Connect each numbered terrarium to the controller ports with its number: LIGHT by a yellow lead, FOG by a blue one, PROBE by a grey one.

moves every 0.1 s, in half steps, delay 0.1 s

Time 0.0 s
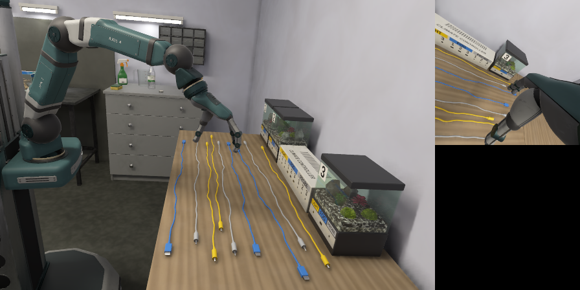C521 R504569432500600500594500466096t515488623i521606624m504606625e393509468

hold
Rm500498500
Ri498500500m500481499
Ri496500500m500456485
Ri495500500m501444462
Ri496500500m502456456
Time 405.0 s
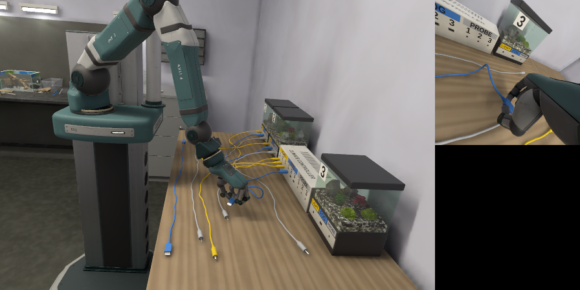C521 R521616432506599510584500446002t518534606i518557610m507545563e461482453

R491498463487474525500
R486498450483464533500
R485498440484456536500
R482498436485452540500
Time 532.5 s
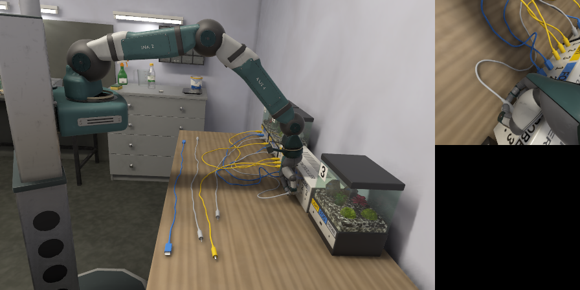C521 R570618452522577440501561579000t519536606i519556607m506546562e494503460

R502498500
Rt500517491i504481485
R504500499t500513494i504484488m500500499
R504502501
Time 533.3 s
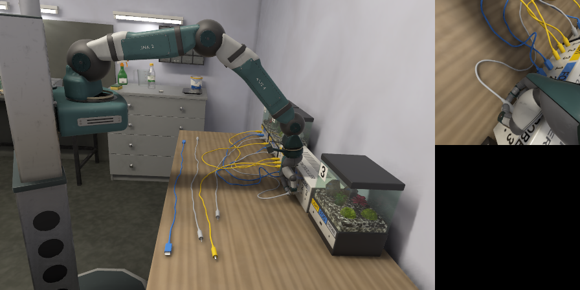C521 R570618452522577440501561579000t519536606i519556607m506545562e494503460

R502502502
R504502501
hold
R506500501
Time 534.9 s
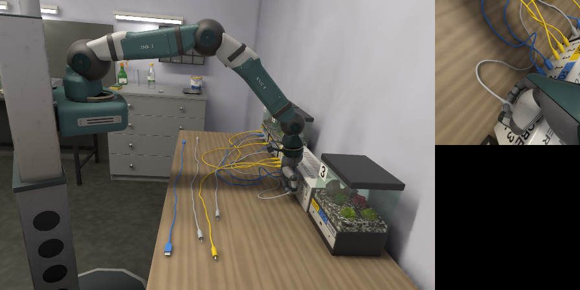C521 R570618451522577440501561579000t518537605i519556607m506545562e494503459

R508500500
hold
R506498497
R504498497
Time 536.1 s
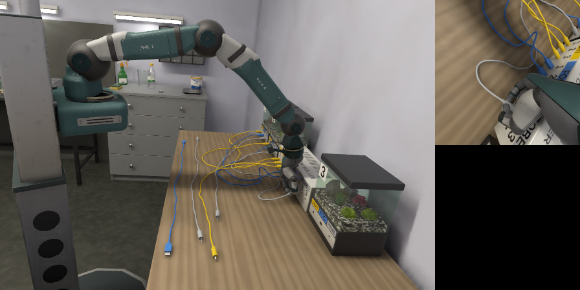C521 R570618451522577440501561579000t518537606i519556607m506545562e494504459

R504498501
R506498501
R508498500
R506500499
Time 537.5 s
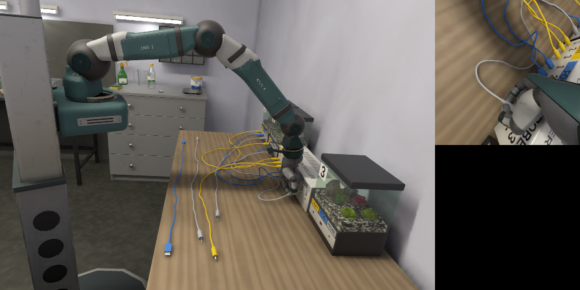C521 R570618451522577440501561579000t518537606i519556607m506545562e494504459

hold
R506500501
hold
R504500499
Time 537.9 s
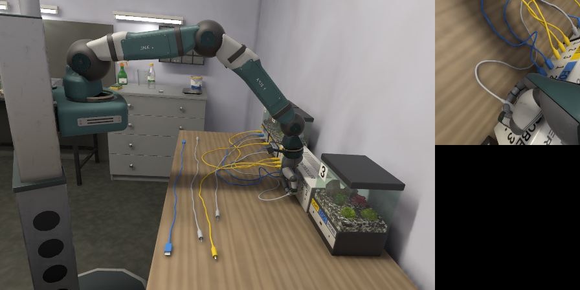C521 R570618452522577440501561579000t518537606i519556607m506545562e494504459

R502500502
hold
R504498501
hold
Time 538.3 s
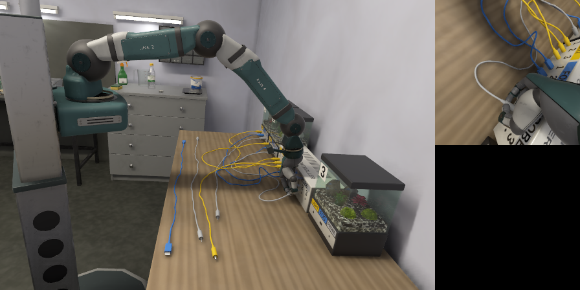C521 R571619452522577440501561579000t518537606i519556607m506545562e494504460

R506500499
R508500500500502500500
hold
R508498500500500498500
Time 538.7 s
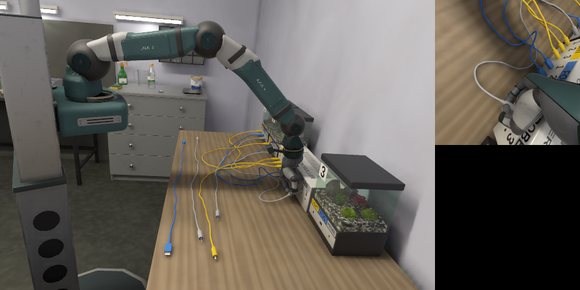C521 R571619452521577440502561579000t518537606i519556607m506545562e494504460

R508498500499500496500
hold
R508498500500502498500
hold
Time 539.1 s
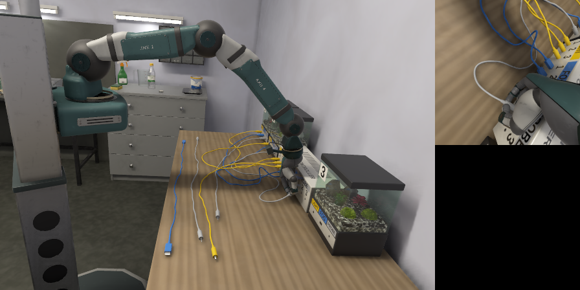C521 R571619452523577440503561579000t518536606i519556607m506545562e494504460

R506496499
R506496499500500500500
hold
hold
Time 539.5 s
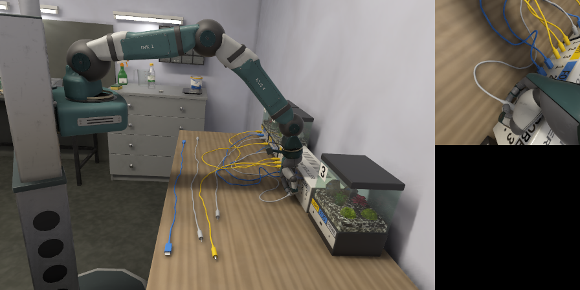C521 R571619452523577440503561579000t518537606i519556607m506545562e494503459

R506498501
hold
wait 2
R504498499
hold
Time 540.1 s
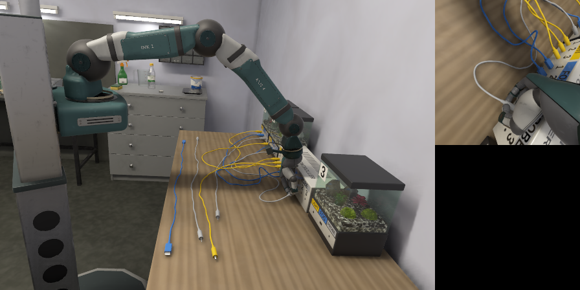C521 R571619452523577440503561579000t518537606i519556607m506545562e494503460

R506498501
R504500499
R502500500
hold
R500498502
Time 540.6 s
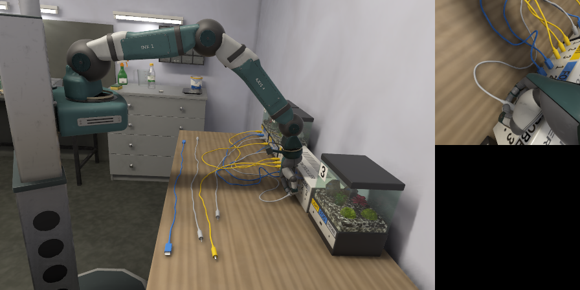C521 R571619452523577440503561579000t518537606i519556607m506545562e494503460

R500496500
R502500498
hold
R502500498
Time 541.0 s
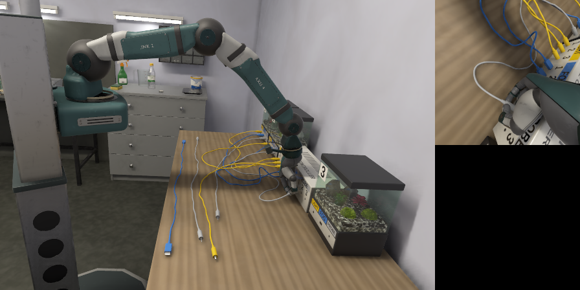C521 R571618452523577440503561580000t517537606i519556607m506545562e494503460

hold
hold
hold
hold
hold
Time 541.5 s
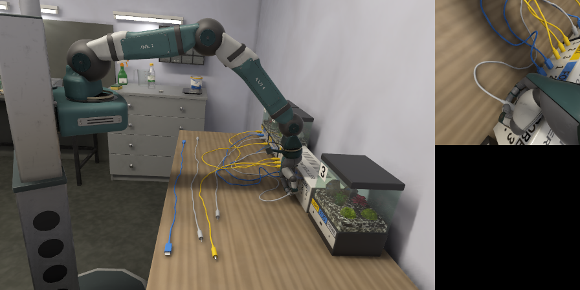C521 R571618452523577440503561579000t517537606i519556607m506545562e494503459

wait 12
Rt503519490i506478480
hold
hold
hold
R500500500
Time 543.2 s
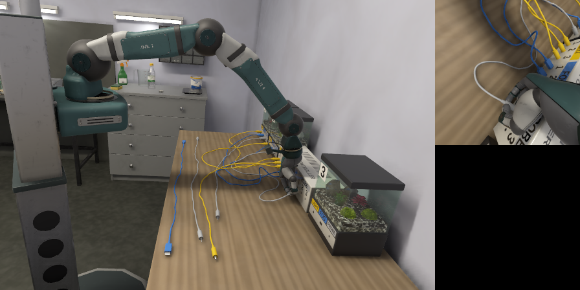C521 R571618452523577440503561579000t517537606i519556607m506545562e494503459

hold
Rt502518491i505479481
R502500500t502514494i505482484m500500499
R504500499t501510497i504485488m500501498
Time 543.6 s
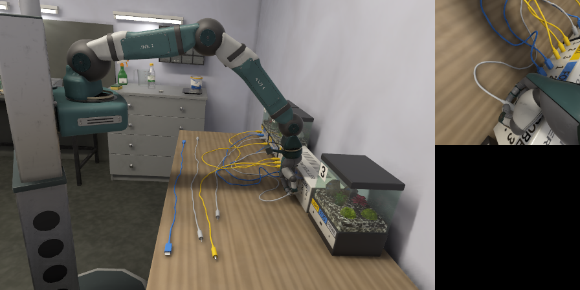C521 R570618452523577440503561579000t517536606i519556607m506545562e494503459

Rt501507498i503487489m500500499
R504500499t501511496i504485488
R504500499t501515493i504484486m500499501
R504498501t502518491i505482485
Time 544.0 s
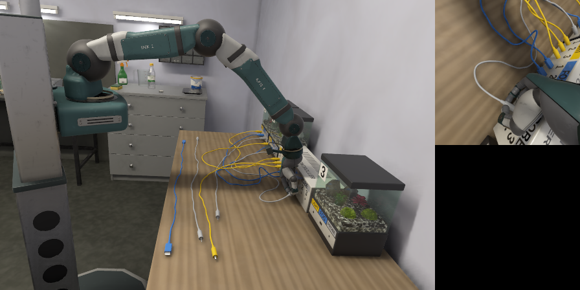C521 R571619452523577440503561579001t518535607i519555606m506546561e494503459

Rt502520489i505481483m500500501
R504498501t502522487i505479481
hold
R506500501
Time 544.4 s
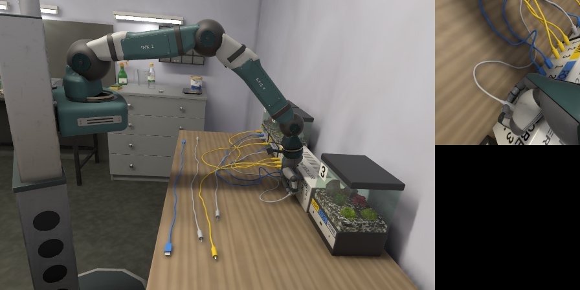C521 R571618452523577440503561579000t518535607i519555606m506545562e494503459

hold
R506500501
hold
hold
hold
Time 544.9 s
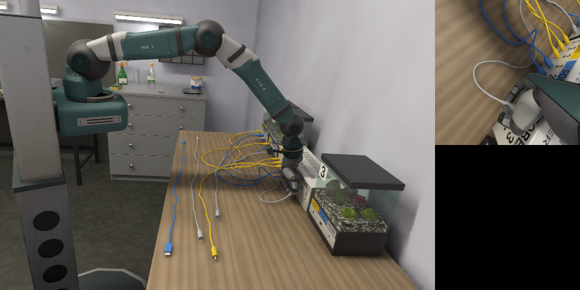C521 R571619452523577440503561580000t518535606i519555606m506545562e494504459

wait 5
R504500499
hold
hold
hold
R506498501
R508496500501500504500t503522487i505480482
R506494499
R504494499501500504500
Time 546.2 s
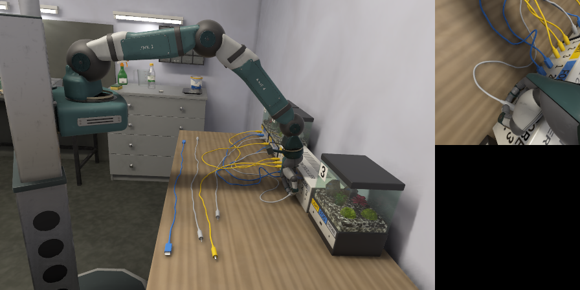C521 R571618452523577440503561580000t518535606i519555606m506545562e494504459

hold
R504498499500500502500
hold
hold
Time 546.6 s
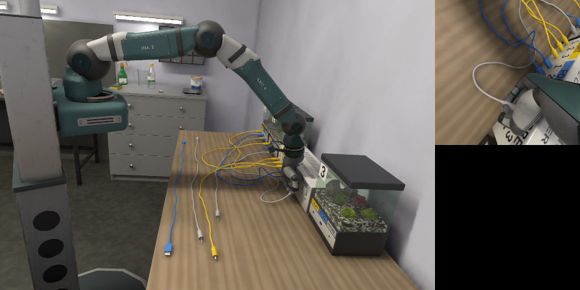C521 R571618452522577440502561579000t518536606i519555606m506545562e494504459

hold
R504500499
R502500500
R496500499
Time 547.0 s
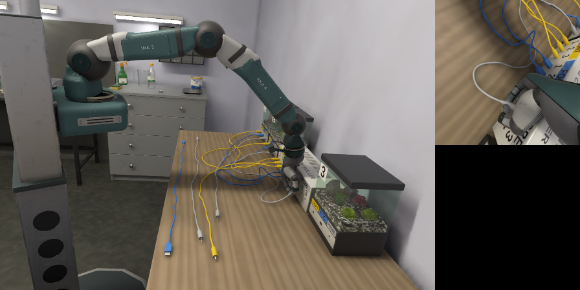C521 R571618452522577440502561579000t518536606i519555606m506545562e494504459

R489500498
R485500499
R487500498t502518491i505482485
Rt501514494i503485488m500500499
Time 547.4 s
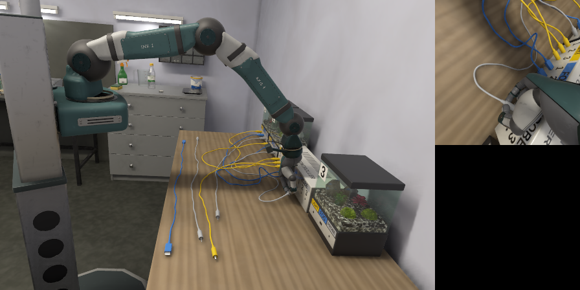C521 R569618451522577440502561579000t518536606i519555606m506545562e494502459

Rt501510497i503488491m500501498
Rt500508497i502489492m500500499
hold
hold
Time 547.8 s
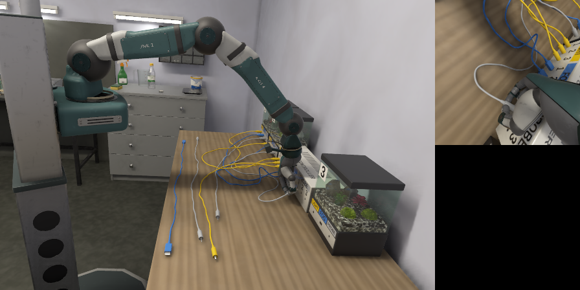C521 R569618451521577440502561579001t517535607i520556607m506546561e493502459

hold
Rt502509496m500500501
hold
hold
